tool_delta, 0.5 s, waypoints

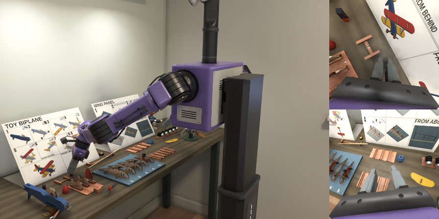R 6 476 1673, -70 70 12, 17 -1 99, 41. L -437 599 1312, -40 91 -13, -31 0 95, 13. Base. Camera 628, 0 22 97, 100 -1 0

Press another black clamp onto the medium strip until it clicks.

R500500500 L516500466500500501488
